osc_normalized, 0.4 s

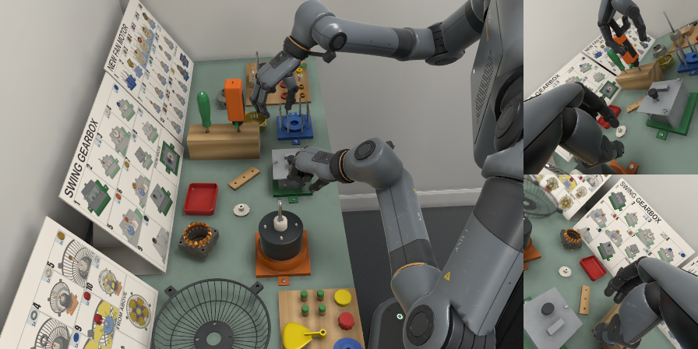R 534 -147 199, -1 2 -100, 82 57 1, 41, tips 17 18 124, 26 75 125, 6 75 124, -13 40 67. L 426 33 147, 28 -11 -95, -89 34 -31, 9, tips 17 -29 124, 25 -64 125, 6 -44 75, -13 -41 67. Base. Camera 275 794 933, 22 -68 -70, -96 -26 -6

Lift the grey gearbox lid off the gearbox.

[-0.113, 0.049, -0.189, -0.004, 0.011, -0.429, 0.16, 0.000, 0.000, 0.000, 0.000, 0.000, 0.000, 0.000, 0.000, 0.000, 0.000, 0.000, 0.000, 0.000, 0.000, 0.000, 0.000, 0.000, 0.000, 0.81, 0.000, 0.000, 0.000, 0.000, 0.000, 0.000, 0.000, 0.000, 0.000, 0.000, 0.000, 0.000, 0.000, 0.000, 0.000]
